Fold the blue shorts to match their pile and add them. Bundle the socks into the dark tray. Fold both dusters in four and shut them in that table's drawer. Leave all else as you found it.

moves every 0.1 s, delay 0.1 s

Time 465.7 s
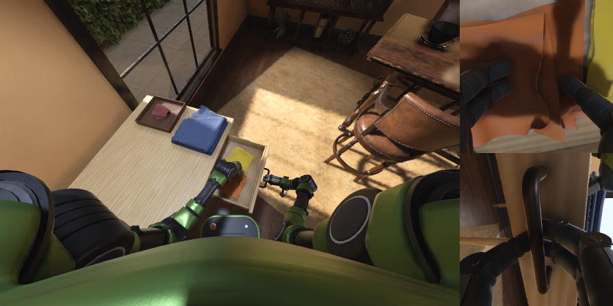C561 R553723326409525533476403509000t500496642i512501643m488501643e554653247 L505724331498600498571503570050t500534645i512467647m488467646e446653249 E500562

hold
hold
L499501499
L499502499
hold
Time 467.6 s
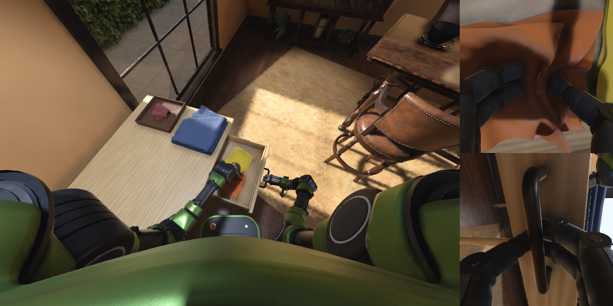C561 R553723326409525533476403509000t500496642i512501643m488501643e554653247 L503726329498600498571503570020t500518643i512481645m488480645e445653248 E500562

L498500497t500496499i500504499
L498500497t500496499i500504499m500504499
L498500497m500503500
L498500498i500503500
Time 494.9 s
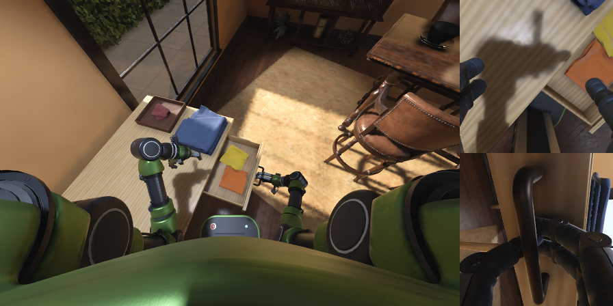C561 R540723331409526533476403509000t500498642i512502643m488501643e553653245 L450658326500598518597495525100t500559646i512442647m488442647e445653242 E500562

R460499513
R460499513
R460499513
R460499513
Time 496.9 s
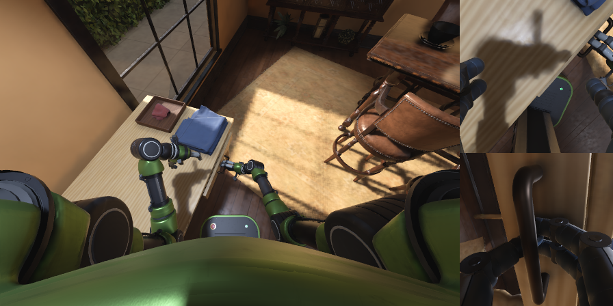C561 R487723349409525533476403509000t500498642i512502643m488501643e552652258 L450658326500598518597495525100t500559646i512442647m488442647e446653241 E500562

hold
R499499500
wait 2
R496499501
R493499502
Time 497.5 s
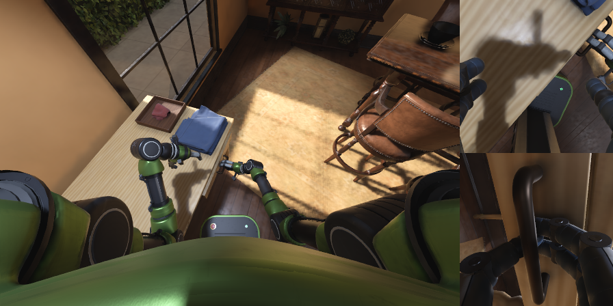C561 R486723350409526533476403509000t500498642i512502643m488501643e552652258 L450658326500598518597495525100t500559646i512442647m488442647e446653241 E500562

R491499503
R490499503
R491499503
R492499503
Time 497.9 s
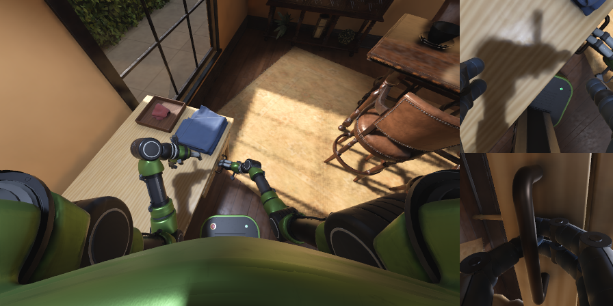C561 R483723351409526533476403509000t500498642i512501643m488501643e551652260 L450658326500598518597495525100t500559646i512442647m488442647e446653241 E500562

R493499502
R495499502
hold
R498499501
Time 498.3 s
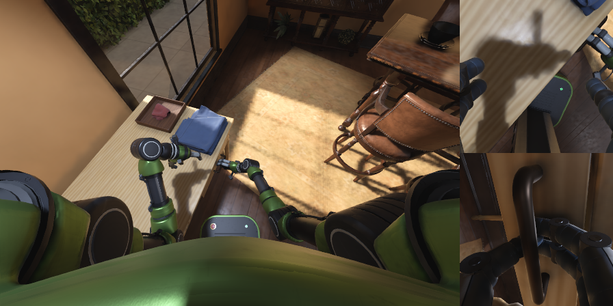C561 R481723351409526533476403509000t500498642i512502643m488501643e551652261 L450658326500598518597495525100t500559646i512442647m488442647e446653241 E500562

hold
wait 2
R498499501
R497499501
R496499501
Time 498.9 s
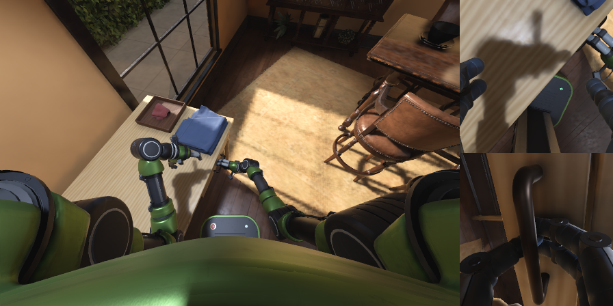C561 R481723351409526533476403509000t500498642i512502643m488501643e551652262 L450658326500598518597495525100t500559646i512442647m488442647e446653241 E500562

R497499501
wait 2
R501499500
R504499499t500514492
R506499498t500508496i500496498m500496498
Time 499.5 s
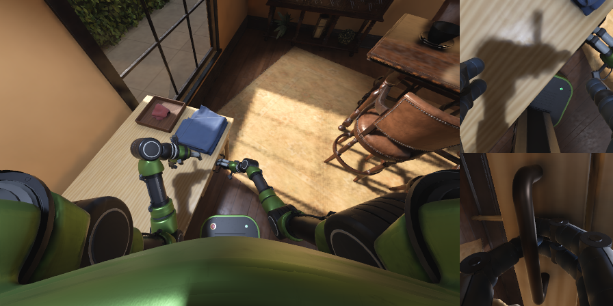C561 R480723352409526533476403509000t500498642i512502643m488501643e550652262 L450658326500598518597495525100t500559646i512442647m488442647e445653241 E500562

R508500496t500497501i500504501m500504501
Rt500481503i500518503m500518503
Rt500472503i500522503m500521503
Rt500476503i500522503m500522503
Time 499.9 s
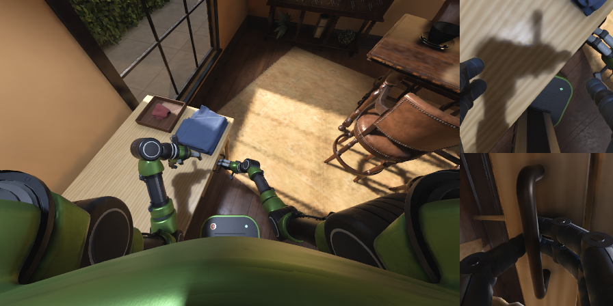C561 R483723351409526533476403509000t500494643i512506644m488506644e551652261 L451658326500598518597495525100t500559646i512442647m488442647e446653241 E500562

Rt500487501i500514501m500514501
Rm500508500
Ri500506500m500506500
Rm500505500
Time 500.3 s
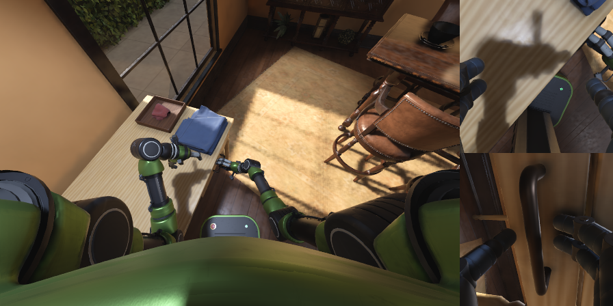C561 R483723351409526533476403509037t500471645i512525646m488525646e551652260 L450658326500598518597495525100t500559646i512442647m488442647e446653241 E500562

Ri500505501m500505500
Ri500505501
Rm500504501
hold
Ri500505501
Rm500503501
hold
R503499499
R510499496m500503501
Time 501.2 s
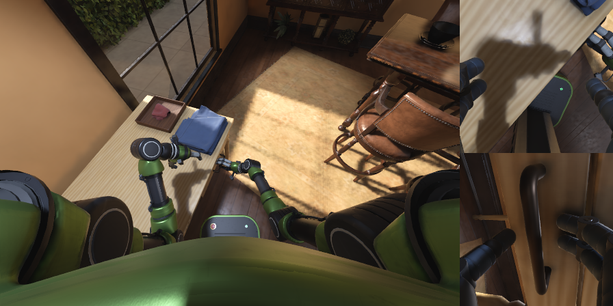C561 R483723351409525533476403509041t500471645i512528646m488528646e551652260 L450658326500598518597495525100t500559646i512442647m488442647e446653241 E500562

R521499492i500503501m500502501
R532500487i500498500m500498500
R539498485500500499500t500496500i500501500m500502500
R542496485499500498500
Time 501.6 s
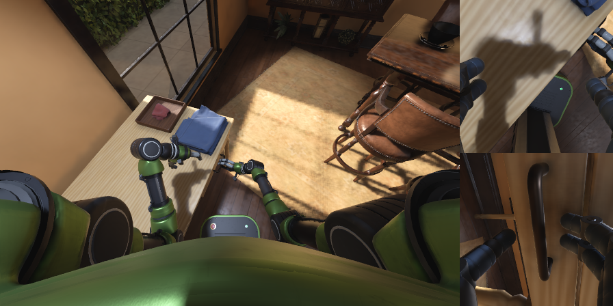C561 R489723349409526533476403509044t500471645i512532647m488531647e553652257 L451658326500598518597495525100t500559646i512442647m488442647e446653241 E500562

R542491487499500496500t500491500i500507500m500507500
R542485489498500495500t500491500i500508500m500508500
R540479491498500494500t500493500
R537474493498500493500t500491500i500509500m500509500
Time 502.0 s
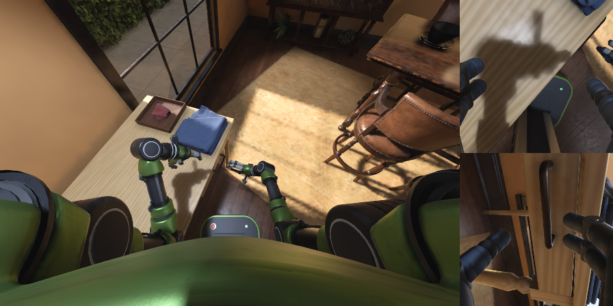C561 R504720344410530532472404510056t500463646i512536647m488535647e555653249 L450658326500598518597495525100t500559646i512442647m488442647e446653241 E500562

R533471494497500492500t500494500i500506500
R531468496497500491500t500491500i500509500m500509500
R529466497496500490500m500506499
R527463498496499490500t500492500i500509499m500508499
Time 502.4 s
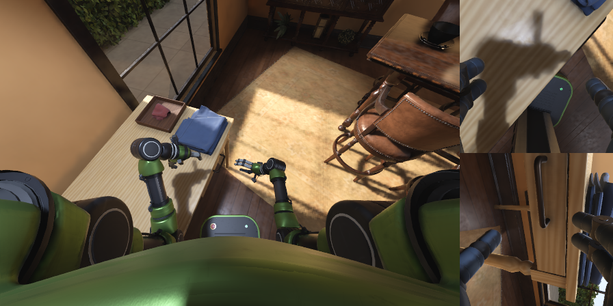C561 R516711342413539531464408513072t500455646i512544647m488544647e555653243 L450658326500598518597495525100t500559646i512442647m488442647e446653241 E500562

R525460499496499490500t500494500m500507500
R523457501496500490500t500492500i500508500m500508500
R520459502497500491500t500493500i500507500m500507500
R515464502498500492500i500506500m500505500
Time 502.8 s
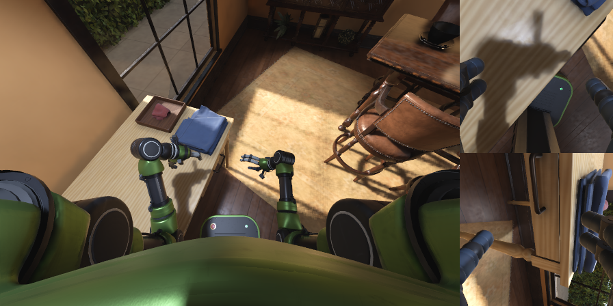C561 R525698342419550529453414517089t500446646i512552646m488553647e555653243 L450658326500598518597495525100t500559646i512442647m488442647e446653241 E500562

R509474502498499495500
R504485501499499497500m500502500
hold
hold
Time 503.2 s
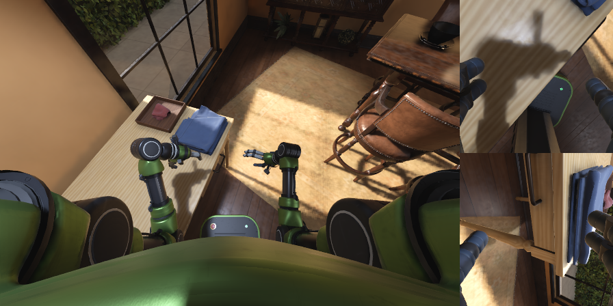C561 R529689343423557527446418519099t500442646i512558647m488557647e555653246 L450658326500598518597495525100t500559646i512442647m488442647e446653241 E500562

hold
hold
hold
hold
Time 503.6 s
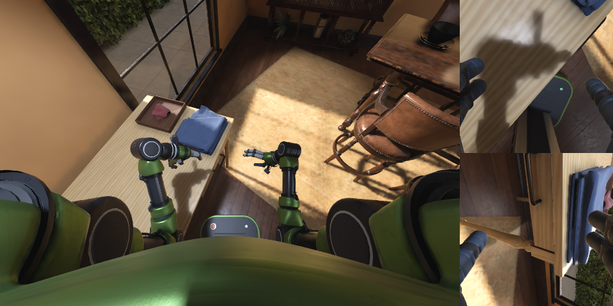C561 R529688343423557527446418519100t500441646i512558647m488558647e555653246 L450658326500598518597495525100t500559646i512442647m488442647e446653241 E500562

hold
hold
hold
hold
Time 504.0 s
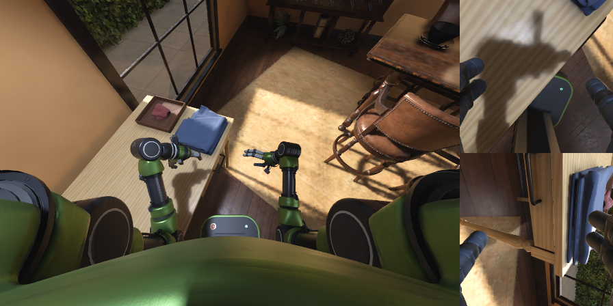C561 R529688343423557527446418519100t500441646i512558647m488558647e555653246 L450658326500598518597495525100t500559646i512442647m488442647e446653241 E500562

done
